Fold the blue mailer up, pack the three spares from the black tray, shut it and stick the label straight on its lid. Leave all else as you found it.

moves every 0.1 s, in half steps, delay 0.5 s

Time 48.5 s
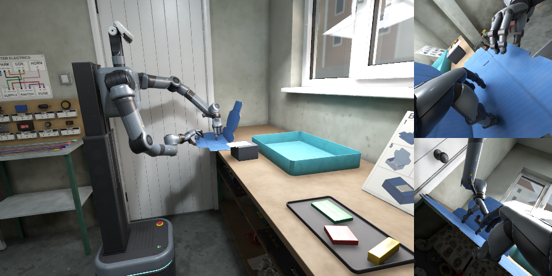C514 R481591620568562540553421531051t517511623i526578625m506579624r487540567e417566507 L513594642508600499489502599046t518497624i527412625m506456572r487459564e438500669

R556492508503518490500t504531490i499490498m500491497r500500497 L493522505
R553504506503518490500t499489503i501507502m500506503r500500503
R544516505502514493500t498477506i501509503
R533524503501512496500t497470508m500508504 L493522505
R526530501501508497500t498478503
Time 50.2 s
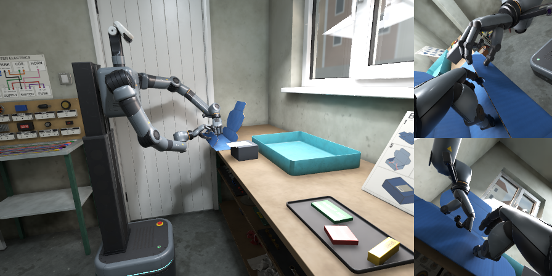C514 R500586621584550523549413512037t517518624i526571625m506572625r487540567e423564524 L513594642508600499490502599048t513498623i527410625m506456573r487459565e438501669

hold
hold
R513518502
R516522503
R515522501t501495501
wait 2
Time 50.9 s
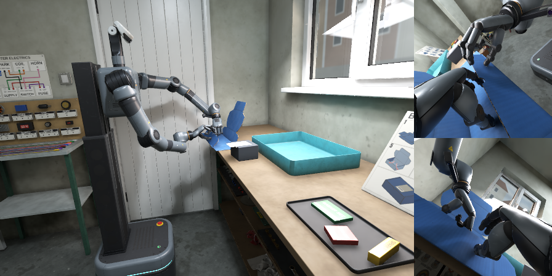C514 R500587621583550523549414513033t516522624i526571625m506572625r487540567e423564524 L513594642508600499489502599048t513498623i527411625m506456573r487459565e438501669

Rt501492502
Rt501491502
L492522503
R515514501498498501500t501487501i500502500m500502500
R514502493497486503500t501485501i500503500m500503500
